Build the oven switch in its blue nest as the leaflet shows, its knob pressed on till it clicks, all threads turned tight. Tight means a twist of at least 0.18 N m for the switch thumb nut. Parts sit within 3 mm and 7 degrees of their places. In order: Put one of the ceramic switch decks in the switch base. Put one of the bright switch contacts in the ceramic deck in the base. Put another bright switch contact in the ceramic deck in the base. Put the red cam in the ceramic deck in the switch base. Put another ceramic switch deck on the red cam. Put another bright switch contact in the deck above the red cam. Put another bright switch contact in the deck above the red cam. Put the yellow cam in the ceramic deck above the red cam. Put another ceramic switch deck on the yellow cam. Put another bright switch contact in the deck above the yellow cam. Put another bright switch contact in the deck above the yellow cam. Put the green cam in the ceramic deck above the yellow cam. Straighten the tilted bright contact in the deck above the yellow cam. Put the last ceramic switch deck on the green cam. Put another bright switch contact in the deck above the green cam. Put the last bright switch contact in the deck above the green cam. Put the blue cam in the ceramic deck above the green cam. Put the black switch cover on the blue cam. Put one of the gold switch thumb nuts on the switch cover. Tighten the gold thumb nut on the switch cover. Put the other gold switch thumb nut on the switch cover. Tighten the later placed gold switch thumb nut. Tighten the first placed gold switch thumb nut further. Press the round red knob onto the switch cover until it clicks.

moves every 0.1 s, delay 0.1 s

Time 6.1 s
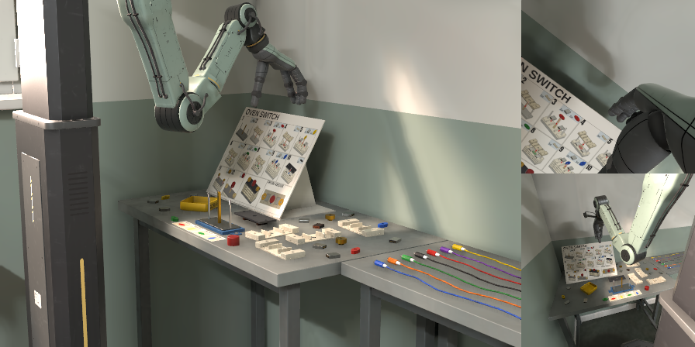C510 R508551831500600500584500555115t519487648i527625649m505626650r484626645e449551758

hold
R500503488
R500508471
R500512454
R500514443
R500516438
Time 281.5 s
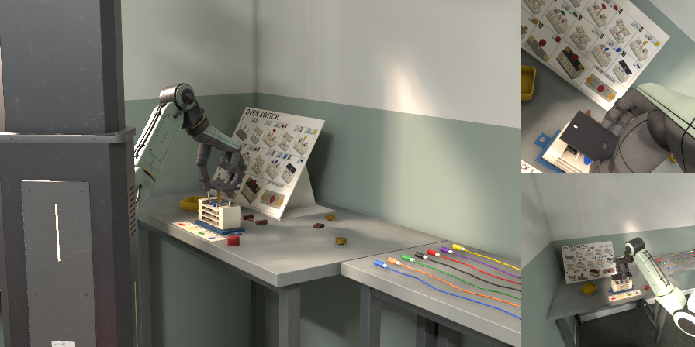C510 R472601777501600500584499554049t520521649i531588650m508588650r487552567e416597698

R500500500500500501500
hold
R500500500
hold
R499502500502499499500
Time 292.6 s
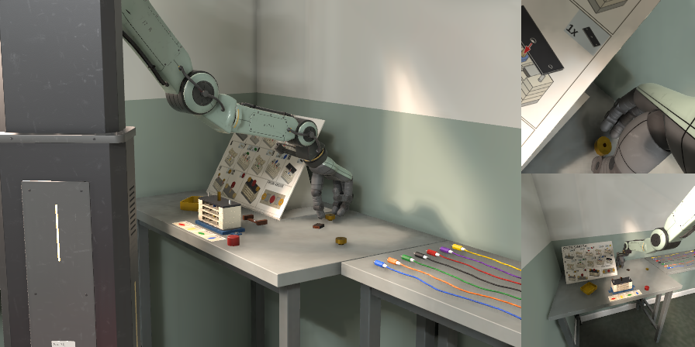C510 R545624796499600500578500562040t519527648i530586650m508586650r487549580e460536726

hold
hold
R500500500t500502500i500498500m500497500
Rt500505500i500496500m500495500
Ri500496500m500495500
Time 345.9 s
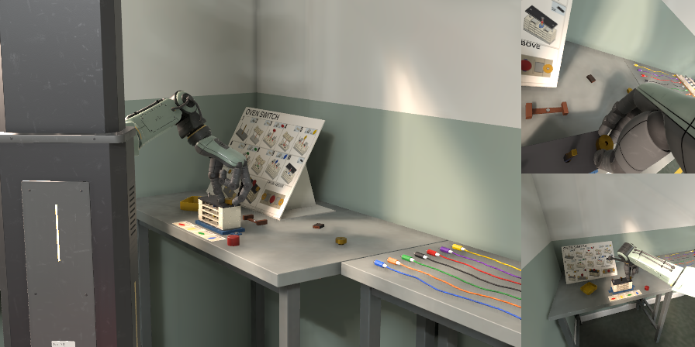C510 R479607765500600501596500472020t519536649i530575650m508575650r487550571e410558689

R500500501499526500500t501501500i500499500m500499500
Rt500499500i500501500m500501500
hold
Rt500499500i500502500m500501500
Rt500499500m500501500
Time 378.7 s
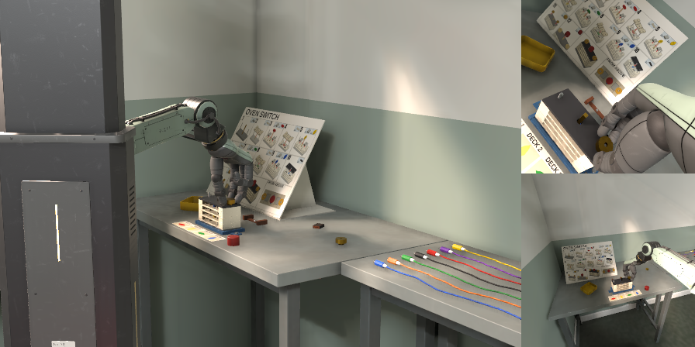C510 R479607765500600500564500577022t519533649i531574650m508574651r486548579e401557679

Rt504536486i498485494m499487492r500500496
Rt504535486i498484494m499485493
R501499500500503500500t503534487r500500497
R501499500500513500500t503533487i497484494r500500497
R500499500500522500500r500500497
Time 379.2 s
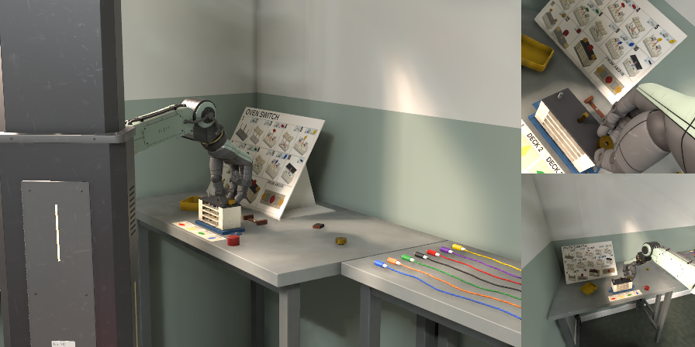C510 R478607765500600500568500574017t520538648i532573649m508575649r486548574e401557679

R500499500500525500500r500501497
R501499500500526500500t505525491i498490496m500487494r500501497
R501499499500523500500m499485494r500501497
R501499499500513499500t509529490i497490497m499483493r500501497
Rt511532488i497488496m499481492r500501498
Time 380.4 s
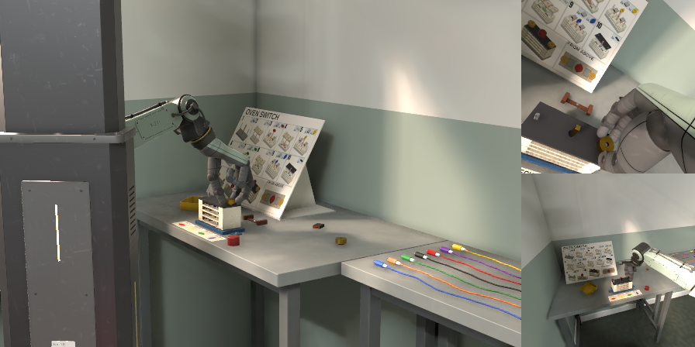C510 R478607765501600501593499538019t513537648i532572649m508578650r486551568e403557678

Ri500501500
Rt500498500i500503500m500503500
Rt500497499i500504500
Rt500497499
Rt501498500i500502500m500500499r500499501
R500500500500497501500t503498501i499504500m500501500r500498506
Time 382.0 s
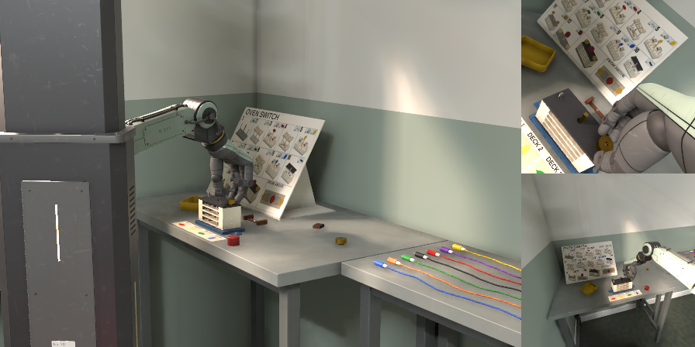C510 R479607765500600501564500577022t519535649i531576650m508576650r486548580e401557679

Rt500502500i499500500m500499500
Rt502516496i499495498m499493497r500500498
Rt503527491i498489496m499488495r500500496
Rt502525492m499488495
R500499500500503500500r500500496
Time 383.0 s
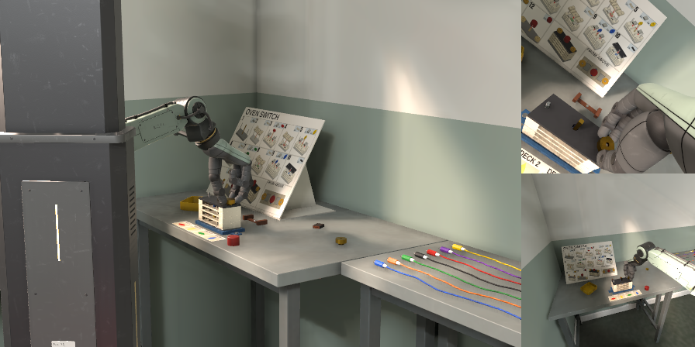C510 R478607765500600500585500552017t515538648i530571649m508577650r486549572e402557678

R501499499500513500500t509529489i498490496m498482492r500501497
R501499498t511532488i498489496m498480492r500501497
Rt512532487m499480491r500501498
Rm500482492r500502499
R501499499500504500500i497489495
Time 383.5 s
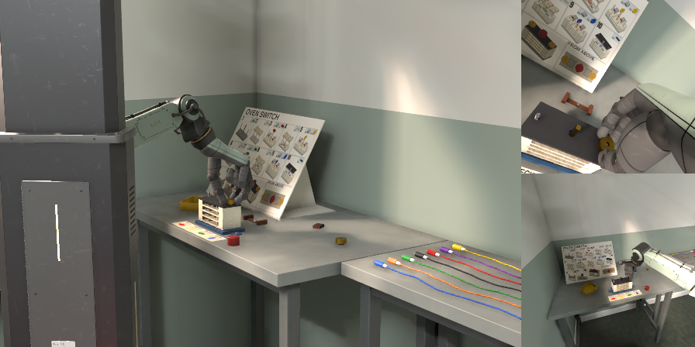C510 R478607765500600501592500538015t514539647i531571649m507575650r486551568e403557678

R501499499500512500500
R501499499499517500500t513531487i497488495m500481491
R501499499499512501500
hold
R501499498500501500500t515531488
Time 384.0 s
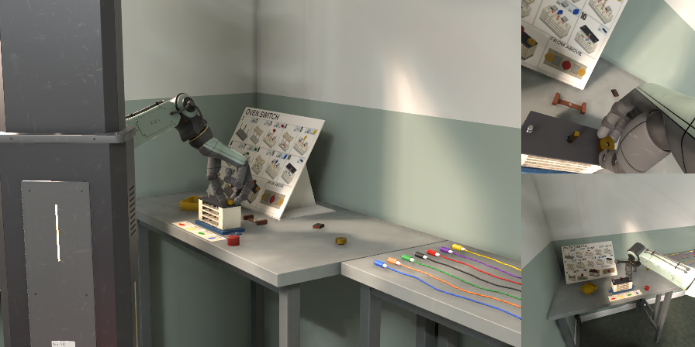C510 R478607765500600500598500522015t513539647i531570648m509576650r486552568e405557680

hold
Rt516532488
Rt511521493i498492497m498487494
Rt503505499i499498500m500497499
Rt500499500i500501500m501500500
Rm501500500
Rt501500500i500501500m500501500
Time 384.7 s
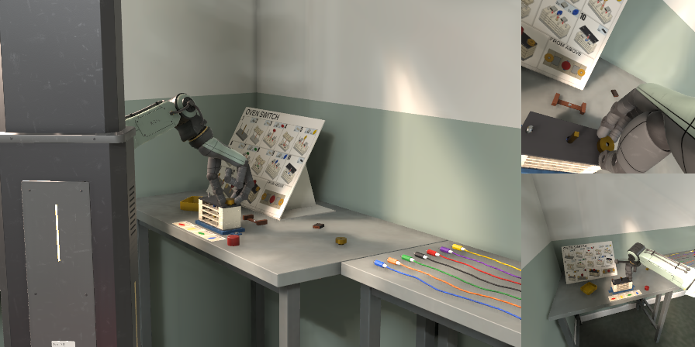C510 R478607765501600501598499522018t512537648i532571649m509577650r486552568e405557680

Rt501500500i500501500
Rt501497500i500504500m500503500
Rt501497499m500503499
Ri499503499
Rt500499500m500500499
R500500500500497500500t502497501i500503501m500501501r500498504
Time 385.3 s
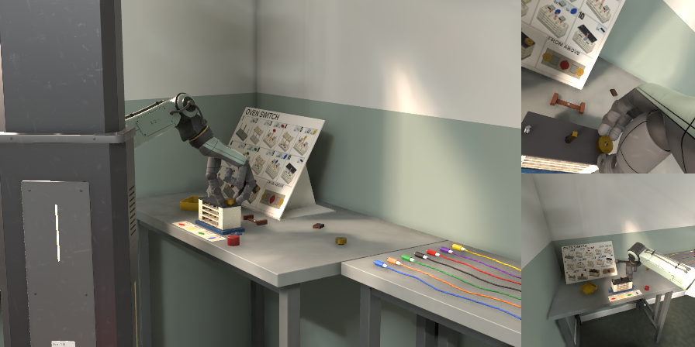C510 R479607765500600500598500521026t514534647i532577649m509581650r486552568e405557680

R500500500500486500500t504498501i500503501r500499506
R500500500500477500500t504498501i500502501m499500500r500499506
R500500499500474500500t503499501i499501501r500499506
R500500499500474500500t502500501r500498505
R500500500500474500500i500501500r500498504
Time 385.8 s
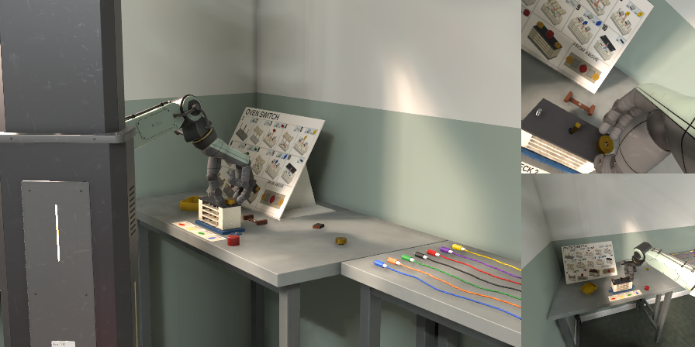C510 R479607765500600500588500548031t518531648i531580650m508581650r487550575e402557678

R500500500500475500500r500499503
R500500500501481500500t501504500i500496500m500497500
R500500500501491500500t501506500m500495500
R500500499500498500500t501506500i500495500
Rt500501500i500495500m500495500
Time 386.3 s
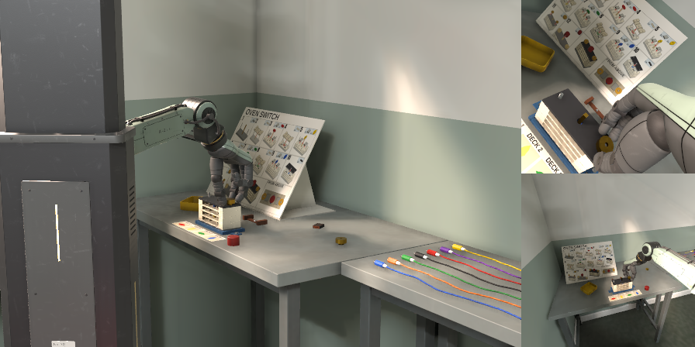C510 R479607765500600501564499577025t519534649i531578650m508578650r487548580e401557679

Ri500495500m500495500
Rt500508498i499497499m500498499
R500500500t502522493i499493497m499493496r500500497
Rt504534488i498487495m499487494r500500496
R500500500500506500500t504536485i498484494m499485493
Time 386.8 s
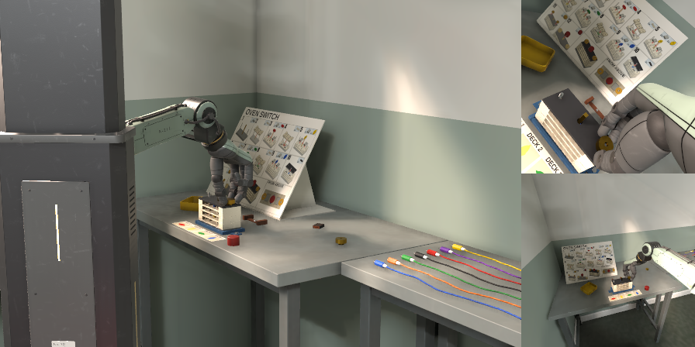C510 R478607765500600500564500577019t520536649i531574650m508575649r487548579e401557679

R500499501500516500500t504535486r500500496
R500499501500523500500t502528490i497487496m500487495
R501499500500526500500t502524492i498490497m500488495r500500497
R501499499500526500500t505524492r500501497
R501500499500520500500t507527490i498490496m498484493r500501497
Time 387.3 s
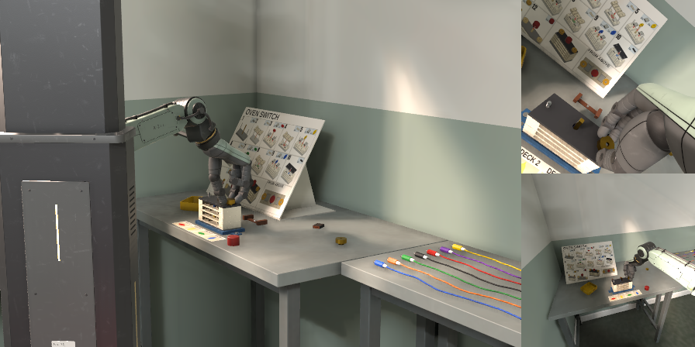C510 R478607765500600501584500554017t516538648i531572649m509577650r487548573e402557678

R501499499500510500500t510531488i497490496m498482492r500501497
Rt511534486i497489495m498480491r500501497
Rt512533487
Ri497488496r500502498
Rt506517495i498494498m500490496r500501500
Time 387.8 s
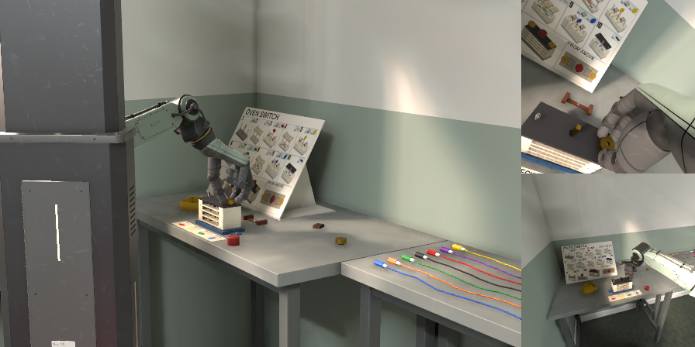C510 R478607765500600501593500538015t514540648i531571649m507576649r486551568e403557678

Rt500499500i500499500m501500500r500499501
Ri500501500m501501500
hold
Rt501500500i500501500m500501500
Rm500501500
Rt500498500i500503500m500504500
Rt500497499i499503499m500503500
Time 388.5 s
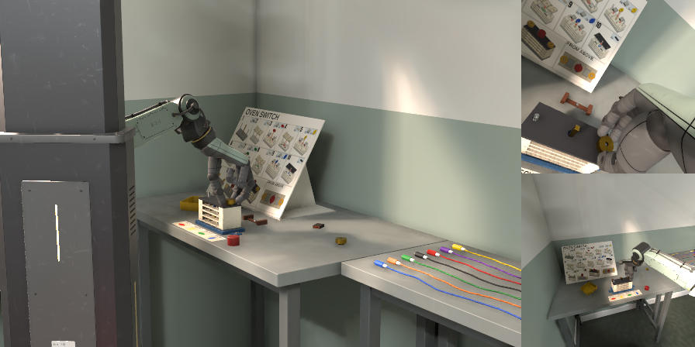C510 R478607765500600501593500538021t514536648i532574649m508579650r487550569e403557678

Ri499503499m500501500
Rt500499500i500501500m500498500
R500501500500494500500t502497501i500502501m500499500r500499503
R500501500499484500500t503498501i500503501r500499507
R500500499500477500500t504498501m500501500r500499507
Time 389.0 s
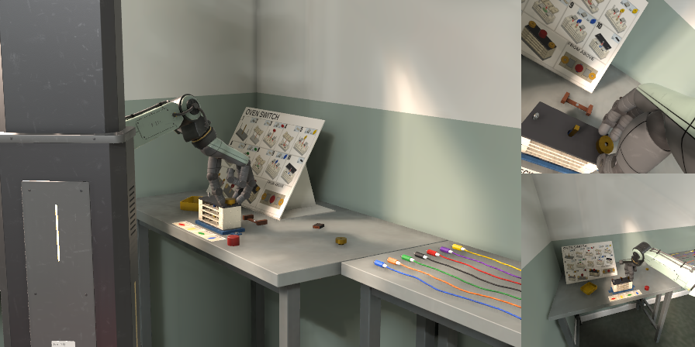C510 R479607765500600501591500541027t514533648i531578649m508580650r487549570e403557678

R500499499500474500500i500502500r500500506
R500500499500474500500t502499500r500500504
R500500500500480500500t502505500i500497500m501496500r500500503
Rt501506500m501495500
R500500500500498500500i500496500m500495500
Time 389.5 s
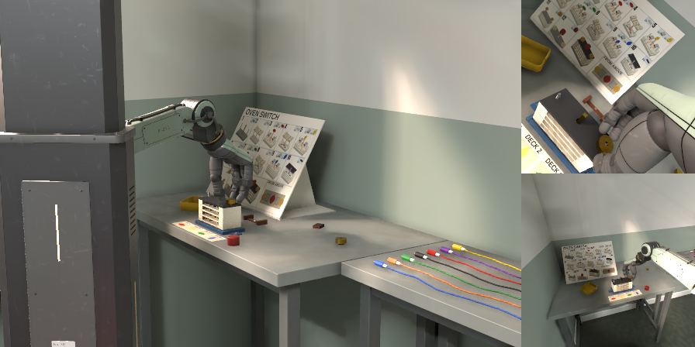C510 R479607765500600500565500576029t519532649i531580650m508580650r487548579e401557679

Rt500499500i500496500m500495500
Rt500499500i500496501m500499500
R500500500i500496500
Rt501508498i499498499m500495498
Rt502521494i498493497m499489496r500500497
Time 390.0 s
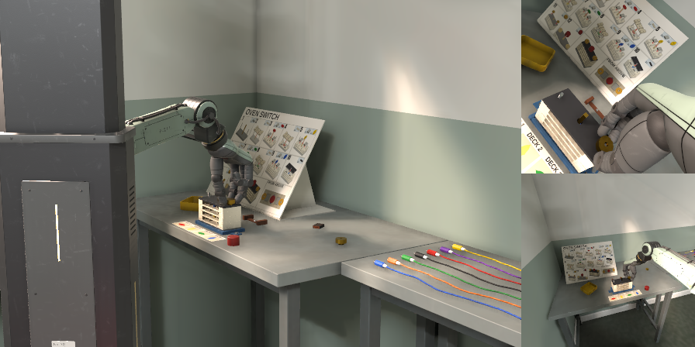C510 R479607765500600500564500577022t519534649i531574651m508576650r487548579e401557679

Rt503526492i498489496m499487495r500500496
Rt502524492
R500500500500506500500m499487494r500500497
R500500500500516500500i498489496r500500497
R500500500500523500500r500500497
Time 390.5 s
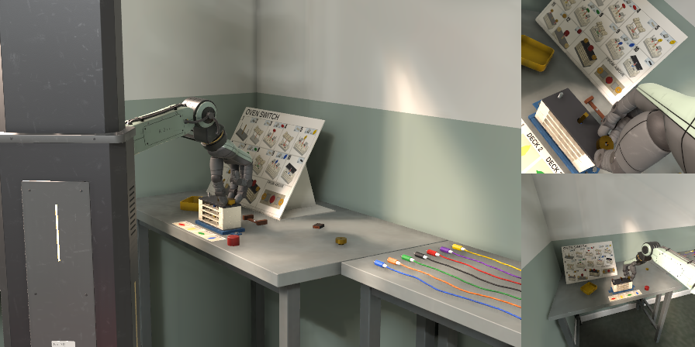C510 R478607765500600500567500575018t520537648i531574650m508575650r487549575e401557679

R500499500500526500500t503525492m500485494r500501497
R501499499500526500500t506528490i498489496m499482493r500501497
R501499498500520500500t508531488i498488496m499480491r500501497
R501499498500510500500t510533487m498479490r500501497
hold
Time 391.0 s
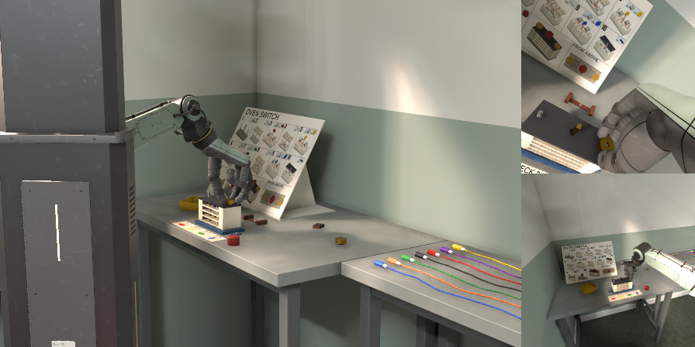C510 R478607765500600501591500540016t514538648i530571649m508577651r487550570e403557678

Rt512532487m499478490r500501498
hold
R501499499500506500500i497488495m500480491r500501499
R500499499500515500500
R500499500499516500500
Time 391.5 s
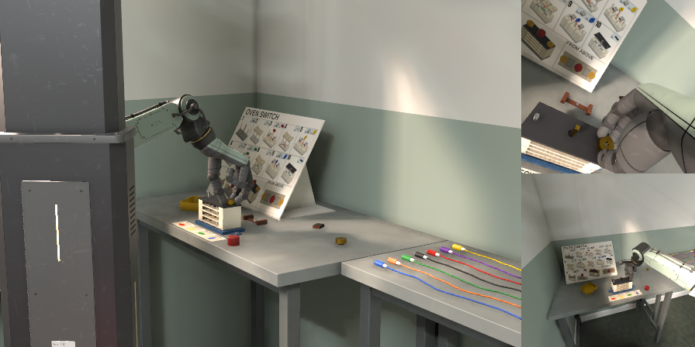C510 R478607765500600501594500535015t515539648i531571649m509576650r487551567e403557679

R501499499499509500500t514531488m498479490
hold
Rt516532488
hold
Rt509517495i498494498m499489496
Rt499500500i500499500m501500500
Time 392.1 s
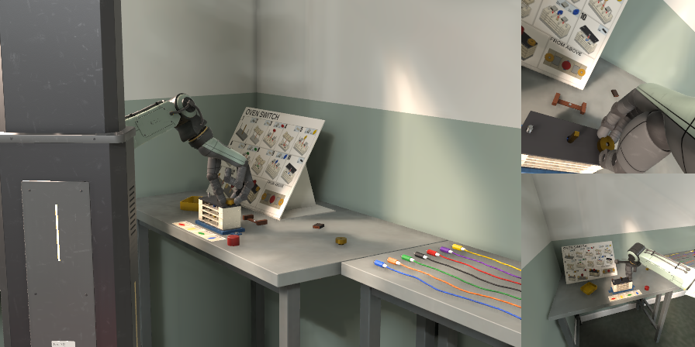C510 R478607765501600500598499522015t513539647i531570649m508576650r487552567e405557680

Ri500501500m500501500
Rt501500500
Rt501500500i500501500m500500499
Rt501500500i499501500m500501500
R500500499t501496500i499505500m500505500r500500501
Rt505491500i500511500m500507500r500498506
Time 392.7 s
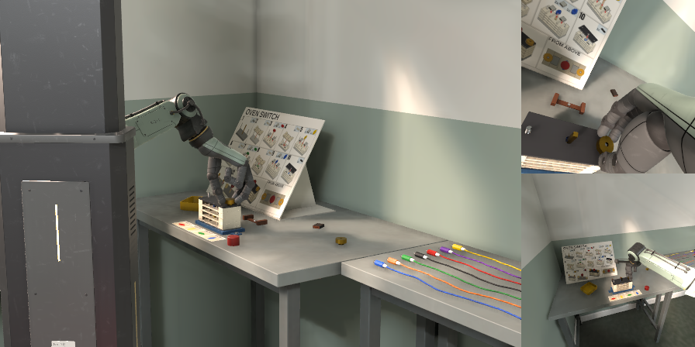C510 R479607765501600500598499521021t512536648i531574649m508578650r486552567e405557681

Rt506491500i499512500r500497508
Rt505496501i499507501m500502500r500497508
Ri500501501r500499506
Rr500500504
Ri500498500
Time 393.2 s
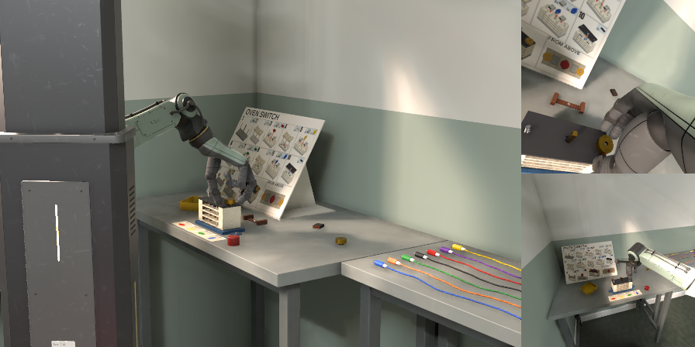C510 R478607765500600500598500521037t518528649i531585650m508584650r487548578e405557680

Rt501500500
Rr500500501
hold
hold
hold
hold
R500501500
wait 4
R501497500t500499500i500501500m500501500
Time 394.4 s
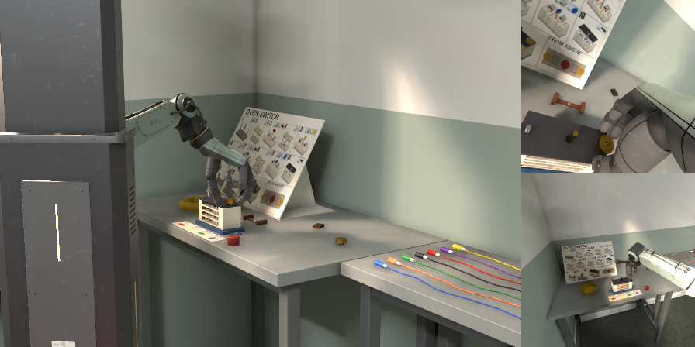C510 R478607765500600500598500521036t519528649i531584650m508584650r487548580e405557681

R504484498500497501500t500498500i500502500m500502500
R510473496500494501500
R523476490500490500500
R534486485500487500500
R539492483500485500500
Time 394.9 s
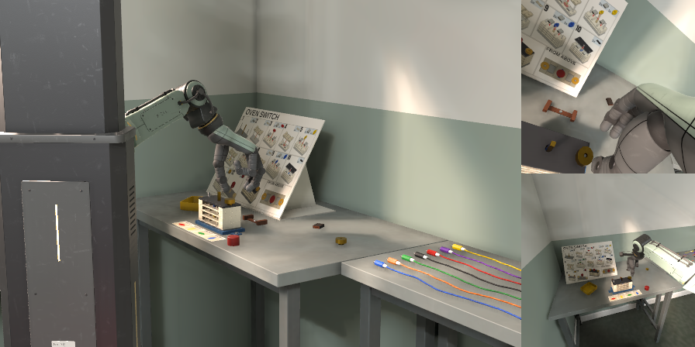C510 R486598762499600500595500532040t519526649i531585650m508586650r487548580e405557682

R541496483500484499500
R541499482500483499500
R541500481500482499500
R543500481500482499500
R544500481499481499500
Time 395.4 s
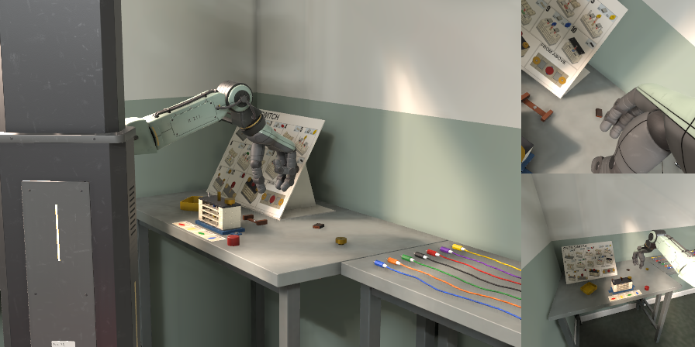C510 R508597752499600501579500561040t519526649i531585650m508586650r487548580e412558689

R546501480499479499500
R548502480500478500500
R547504480500479500500
R544507481500481499500
R539511483500483499500
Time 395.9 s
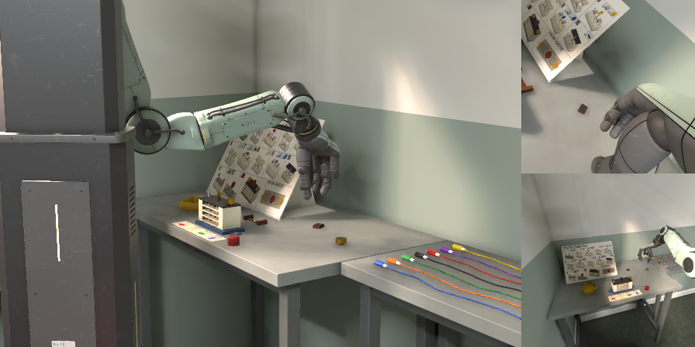C510 R534598742499600501550500587040t519526649i531585650m508586650r487548580e438554694

R531516486499485499500
R525520488499487500500
R522522490500489500500
R516527493500490499500
R509529496500491499500
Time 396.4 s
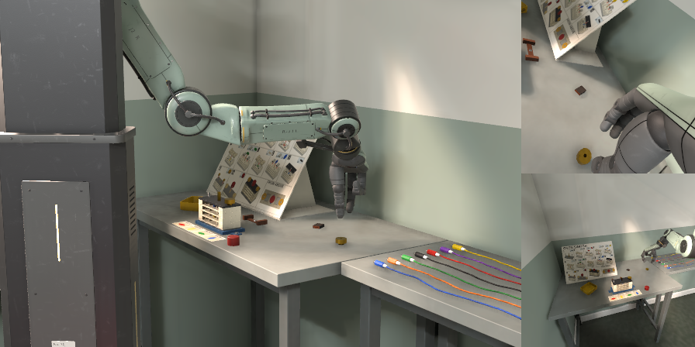C510 R550609735499600501526500597040t519526649i531585650m508586650r487548580e461544694

R503518498500495499500
hold
hold
hold
R496505501
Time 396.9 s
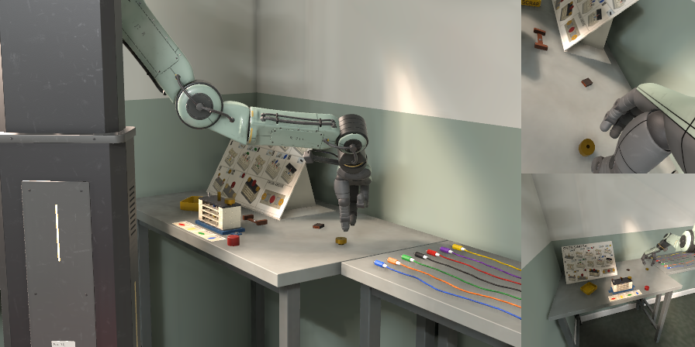C510 R551615734500600501519500598040t519526649i531585650m508586650r487548580e467540694

R494511502
R492513502
R493511502
R495510501
R498510500
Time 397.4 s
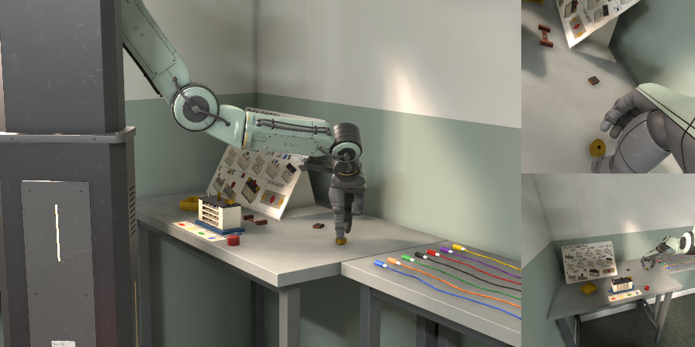C510 R548621735500600500519500598040t519526649i531585650m508586650r487548580e465541694

R500510500
R500510500
R500507500
R500503500
hold
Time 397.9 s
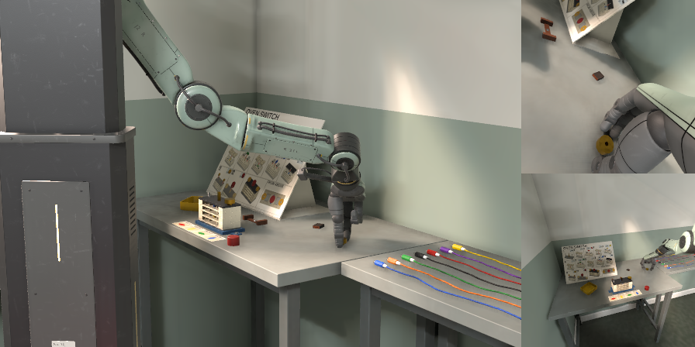C510 R548625735500600500519500598040t519526649i531585650m508586650r487548580e466540694

hold
Rt500503500i500498500m500497500
Rt500506500i500495500m500494500
Rt500506500i500495500
Rt500506500i500495500m500494500
Rt500505500i500495500m500494500
Rt500505500i500495500m500494500
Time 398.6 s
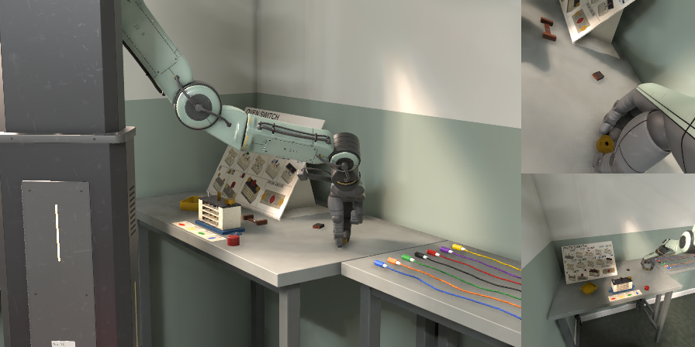C510 R548625735500600500519500598028t519532649i531580650m508580650r487548580e466540694

Rt500505500i500494500m500494500
Rt500501500i500494500m500499500
Rt500504499i500499500m500498499
Rt501508498i500498499m500496498r500500499
Rt501513496i499497498m500494497r500500496
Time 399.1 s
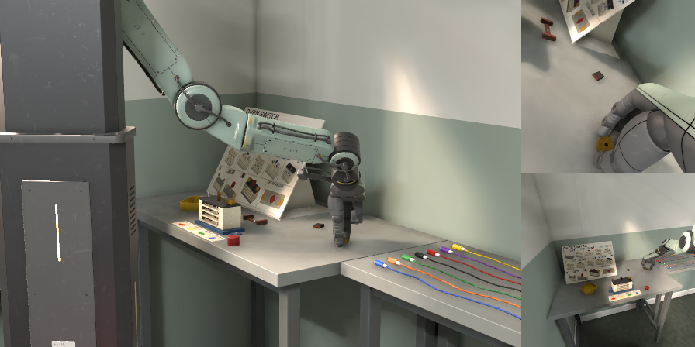C510 R548625735500600500519500598021t519534650i531574651m508575651r487548580e466540694

Rt501510498m500495498
Rr500500496
Rr500500497
Rr500500497
Rr500501497
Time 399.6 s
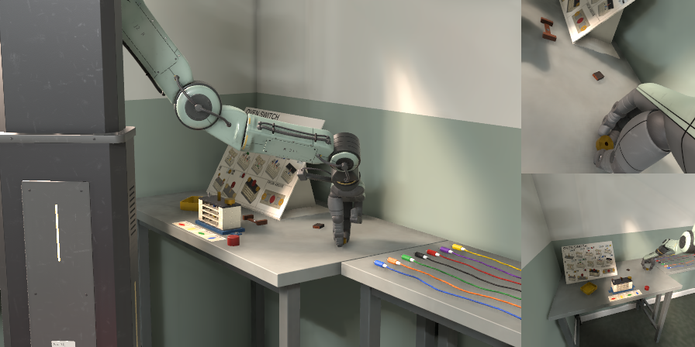C510 R548625735500600500519500598020t520536649i531575650m509575650r487548574e466540694

Rt501509497r500501497
R500499500t501510497r500501497
R500494500r500501497
R500488501499499500500i499495499m499495498
R498482503499496500500t500510498m499494498r500501498
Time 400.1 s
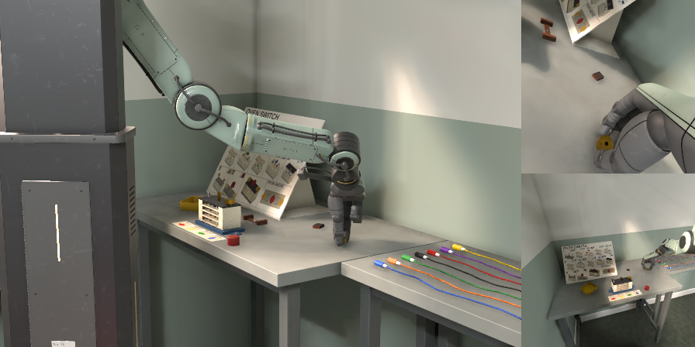C510 R548625735500600500519500598019t520536649i531575650m509575650r487550569e466541694

R493478508500493500500r500502499
R482476522500487500500t500511497
R470478536500482501500
R462486546500478501500
R459494550500476500500i500494498
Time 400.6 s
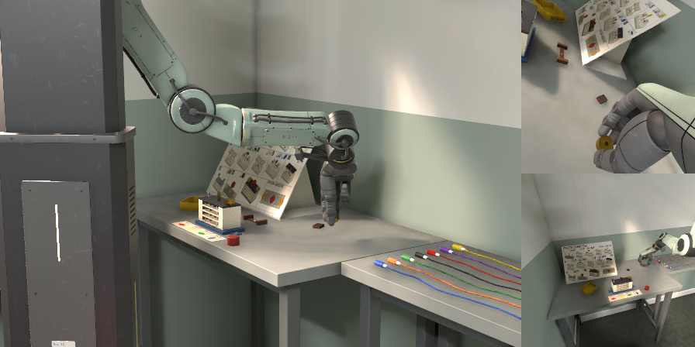C510 R540613744500600500500500600019t520536649i530575650m508574650r487552568e462543698

R456498549500474501500
R453498546500473501500
R450495542501472501500
R446492538501472501500
R443490533501472501500
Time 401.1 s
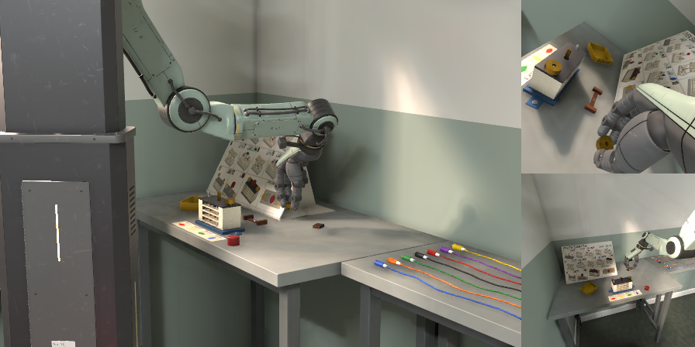C510 R515610769501600499453501588019t520536649i531574650m508574650r487552568e456544709

R441488528500473501500
R440486523500474501500
R439485520500475501500
R442486518500478501500
R448488515500482502500
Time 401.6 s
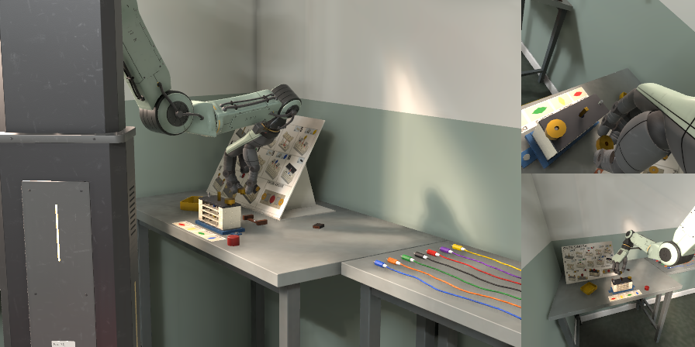C510 R483603784501600499416501555019t520537649i531574650m508574650r487552568e445547717

R462493511500487502500
R476499507500492501500
R489501503
hold
hold
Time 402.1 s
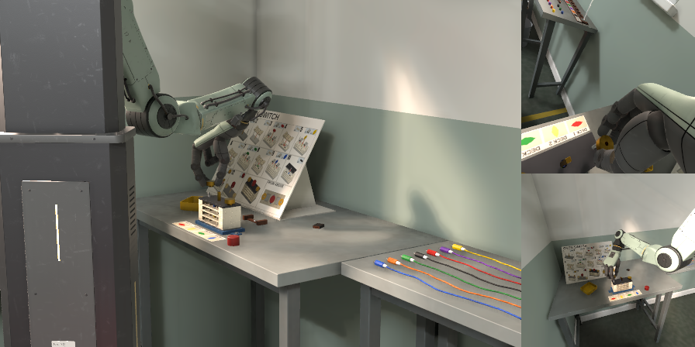C510 R465600789501600499407501536019t520537649i531574650m508574650r486552568e438549719

R498505499502500502500
R496509498503500503500
R497508498502500502500
R499505500t499511498
R499504500
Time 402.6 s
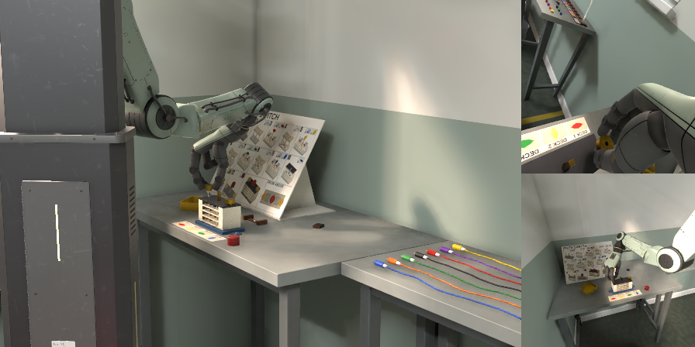C510 R464603788498600502407497536019t520537649i531574650m508574650r486552568e438549718

R499503500
R500504500
R500505500
R500505500
R500504501
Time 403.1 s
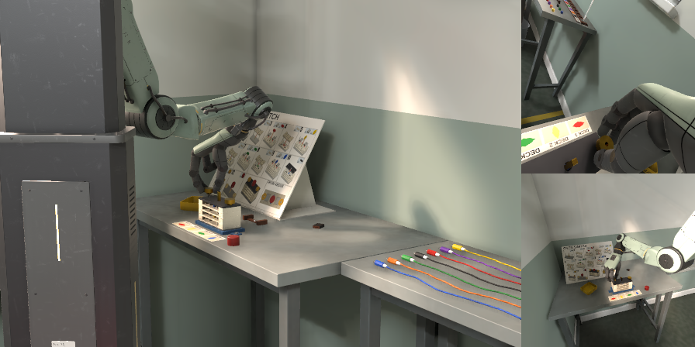C510 R464605788498600502407497536019t519536649i531574650m508574650r486552568e437549718

R500503501
hold
hold
R499501501499519499500
R499501501498538499500
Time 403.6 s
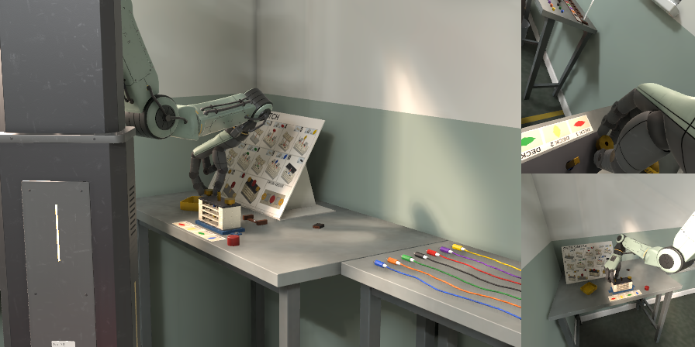C510 R464606788498600502407497536019t519536649i531574650m508574650r486552568e437549718

R499500501498545499500
R499501500499545499500
R499501500500544500500
R499500500501540500500
R499500500501537499500
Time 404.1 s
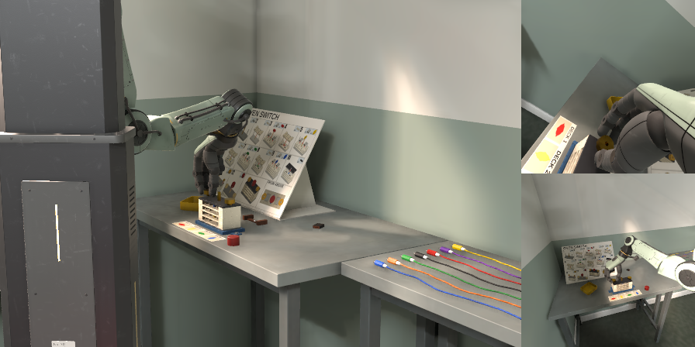C510 R464606788499600499458501591019t518536649i531574650m508574650r486552568e422556701

R499501500501535499500
R500500500501532500500t502512497i498495499m501495498
R500500500501529500500
R499501501500528499500
R499500500500528499500
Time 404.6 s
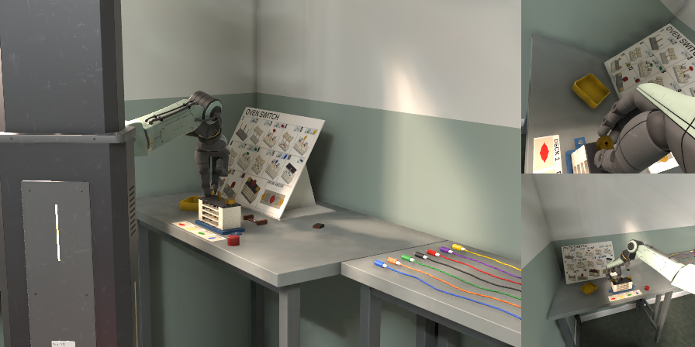C510 R463606788499600500520500598019t518536649i531574650m509574650r486552568e411558689

R499500500500527500500
R499501500500527500500
R499501500500527500500
R499500500500527500500
R499501500500528500500
